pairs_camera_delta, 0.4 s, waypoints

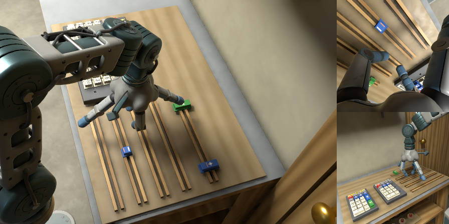R -89 6 956, -12 52 85, -32 -83 46, 31, tips 0 -25 158, 124 0 139, 0 25 158, -124 0 138. Camera 865, 10 -57 -82

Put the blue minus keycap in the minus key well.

position x=-11 y=+64 z=-33 rotation rx=-3.4 ry=+0.5 rz=-0.7 grip=+1 index index_x=+0 index_y=+0 index_z=+0 middle middle_x=+0 middle_y=+0 middle_z=+0 ring ring_x=+0 ring_y=+0 ring_z=+0
